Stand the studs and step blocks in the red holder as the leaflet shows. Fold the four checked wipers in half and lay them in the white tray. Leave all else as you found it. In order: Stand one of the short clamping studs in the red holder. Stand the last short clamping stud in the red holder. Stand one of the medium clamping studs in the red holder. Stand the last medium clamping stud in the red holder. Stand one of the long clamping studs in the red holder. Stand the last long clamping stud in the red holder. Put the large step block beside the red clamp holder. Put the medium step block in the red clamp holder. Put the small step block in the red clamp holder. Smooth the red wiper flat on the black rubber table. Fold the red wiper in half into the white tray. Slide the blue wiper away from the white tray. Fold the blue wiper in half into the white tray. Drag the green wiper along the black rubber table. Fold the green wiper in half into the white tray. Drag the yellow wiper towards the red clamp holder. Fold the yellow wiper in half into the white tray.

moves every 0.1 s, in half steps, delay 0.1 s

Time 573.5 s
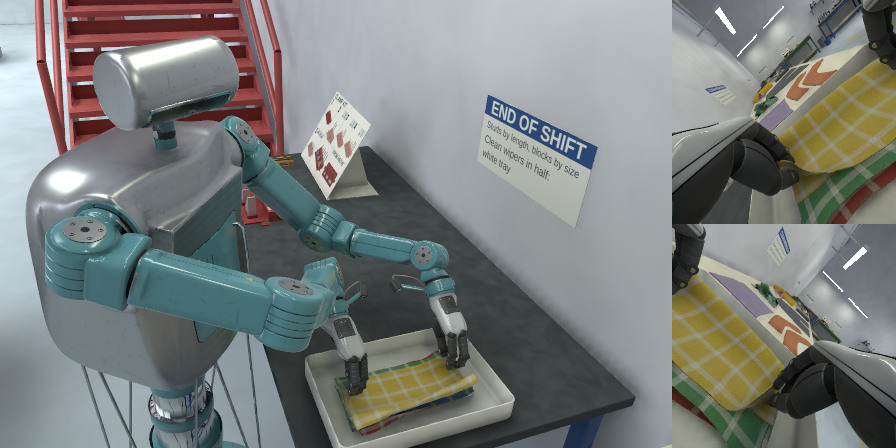C529 R514693438508597478533476409006t515537624i521558626m504557625e485625408 L564693456508597477467524591006t515464624i521443625m504442625e496657529

hold
hold
Rt500497500i500502500m500503500 Lt500503500i500497500m500497500
hold
Rm500502500 Li500498500
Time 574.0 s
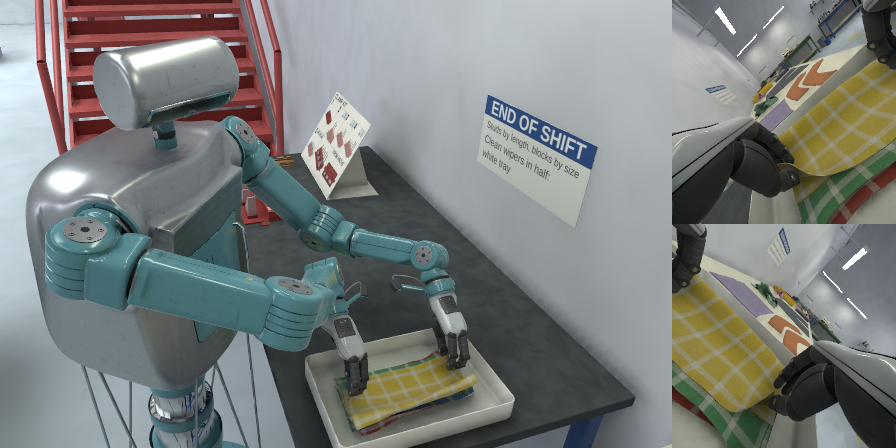C529 R514693438508597477533476409012t515533624i521560625m504560625e485625409 L564693456508597477467524591012t515467624i521440625m504439625e496657529

hold
Rt500497500i500503500m500503500 Lt500503500i500498500m500498500
hold
Rm500502500 Li500498500
hold
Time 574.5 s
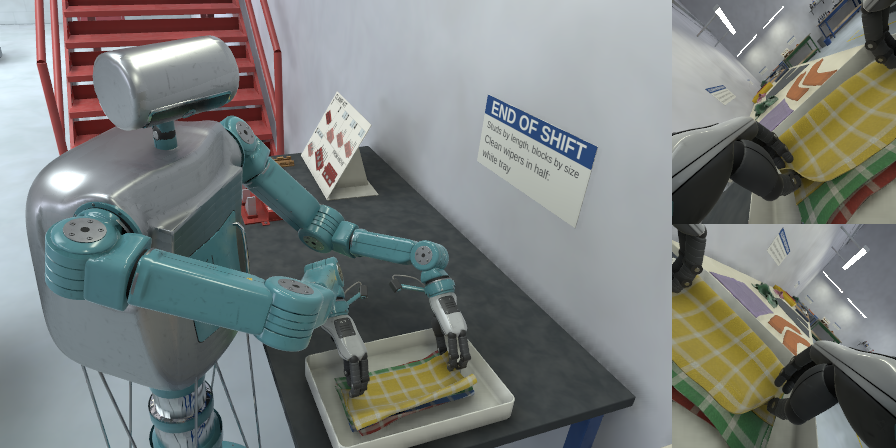C529 R514693438508597477533476409020t515530624i521564625m504564625e485625409 L564693456508597477467524591019t515470624i521437625m504436625e496657529

Rt500497500i500503500m500502500 Lt500503500i500497500m500497500
hold
Rm500502500 Lt500502500
hold
Rt500497500i500503500m500503500 Lt500502500i500497500m500497500
hold
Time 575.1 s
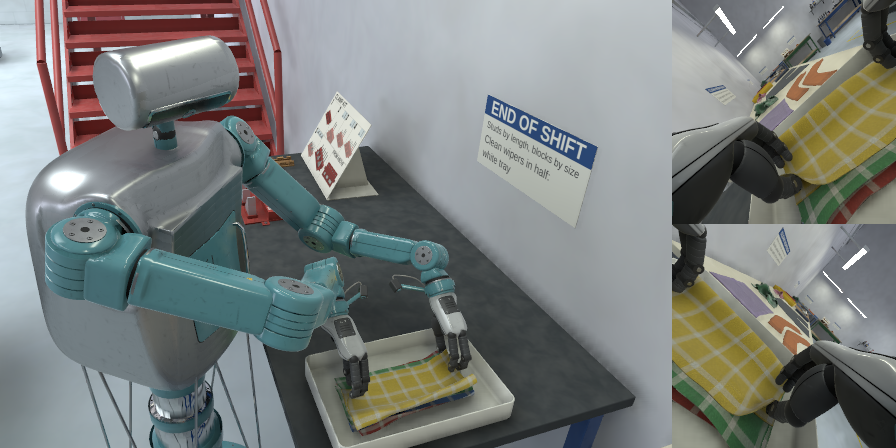C529 R514693438508597477533476409025t515527624i521567625m504566625e485625409 L564693456508597477467524591024t515473624i521434625m504433625e496657529

Lt500502500
hold
Rt501497500i500502500m500503500 L500498500t500503500i500497500m500498500
R500498500
R500496500t500496500i500504500m500504500 L500496500t500505500i500496500m500496500
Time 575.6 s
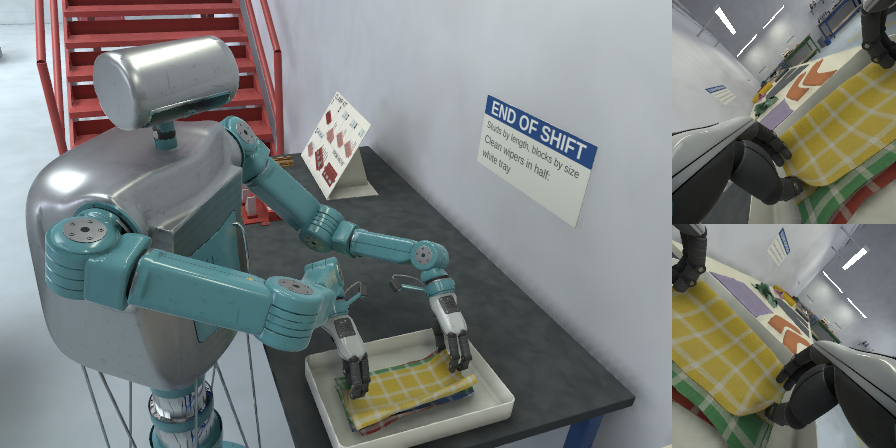C529 R514693438508597477533476409033t515523624i521570625m504571626e485625409 L564693456508597477467524591032t515477624i521429625m504430625e496657529

R500490500503500500500t500497500 L500492500503500500500
R500484500504500502500t500496500i500504500m500504500 L500484500504500502500t500504500i500496500m500496500
R499478501507500502500e506480489 L499476501504500502500
R499474501507500502500t500495500i500505500m500505500 L500472503507500502500t501505500i500495500m501495500
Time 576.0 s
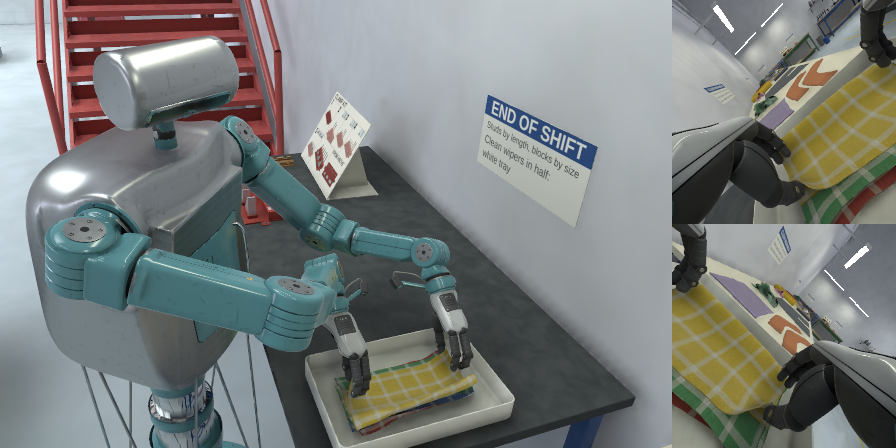C529 R514691438507598479533478408040t515519624i521574625m504574626e486624407 L564691456507598479467522592040t515480624i521425625m504426625e496656529

R501472501507500502500 L500472503507500502500i500497500
R500470500506500503500t500495500i500504500m500504500 L500470500508500503500t500505500i500496500m500496500
R500468500506500503500t500496500i500504500m500504500e506474486 L500468500508500503500t500505500i500496500m500496500
R500466500508500503500t500496500i500504500m500504500e506470486 L501466499507500502500t500505500i500496500m500496500
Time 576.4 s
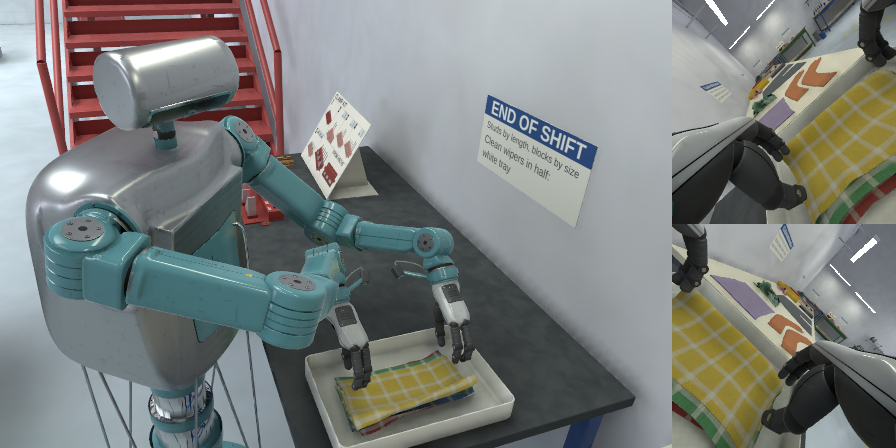C529 R514684439505599485534484407051t515514624i521580625m504580626e487618404 L564684457506599485466516593051t515486624i521420625m504420625e500653529

R501466499508500503500t500495500i500505500m500505500e504472483 L501466499506500503500t500505500i500495500m500495500
R501464499507500502500e502476485 L500464497506500503500
R500464497507500502500t500494500i500506500m500505500e502476485 L499464499508500503500t500505500i500494500m500494500
R501464499506500503500t500496500i500503500e502476485 L500464500508500503500i500496500m500496500
